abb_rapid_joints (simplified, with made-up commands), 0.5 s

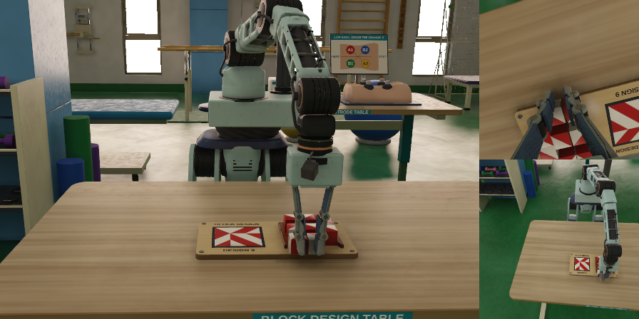R joints -12 71 -7 48 7 62 6, 698 102 42, 0 0 -100, 0 -100 0, 20. Torso joints 376. Base. Camera 1600 -66 446, -97 3 -26, 3 100 1
MoveAbsJ [-11.5,70.6,-7.0,48.1,7.3,61.5,5.9], v10, fine, tool0;
g_MoveTo 20.0;
Set_torso [376.1];
Set_base [0.0,0.0,0.0];

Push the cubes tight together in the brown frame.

MoveAbsJ [-11.9,67.9,-6.9,53.7,7.3,58.7,5.7], v50, fine, tool0;
